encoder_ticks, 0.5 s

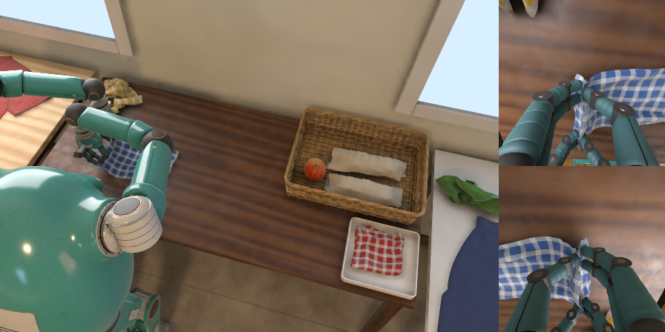R joints 86 4 -72 74 70 -89 -9, 388 147 821, 1 0 -100, -8 100 0, 0, tips 0 -11 146, 12 6 147, -12 4 147. L joints 89 50 -88 91 -92 71 -27, 498 151 823, 0 0 -100, 6 -100 0, 0, tips 0 9 146, 12 -6 147, -12 -6 147. Torso joints 467. Base. Camera -327 -607 2050, 56 16 -81, 29 -96 2
3028,2099,1229,2893,2842,1037,1946,0,0,-11,146,12,6,147,-12,4,147,3062,2615,1051,3080,997,2856,1746,0,0,9,146,12,-6,147,-12,-6,147,467,0,0,2048

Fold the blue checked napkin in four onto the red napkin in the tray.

3029,2103,1232,2898,2845,1033,1946,0,0,-2,142,12,0,144,-12,-2,145,3065,2615,1054,3081,1001,2860,1746,0,0,0,143,12,1,145,-12,1,145,467,0,0,2048
